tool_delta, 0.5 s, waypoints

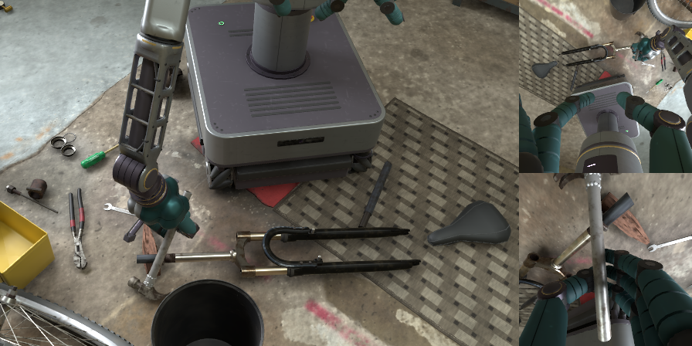R -140 1270 881, 18 94 27, -82 -1 57, 0, tips 0 -16 229, 37 -1 232, 0 6 234, -37 -4 230. L 123 589 909, 0 100 0, -100 0 6, 44, tips 0 38 232, 37 -164 207, 0 -34 234, -37 -164 206. Camera 1402, 5 76 65, 100 -7 0

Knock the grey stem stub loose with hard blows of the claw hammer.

R498501507499502498500t500507498i500500500m500492498r500503502 L500500500500500500501t500500500i500500500m500499500
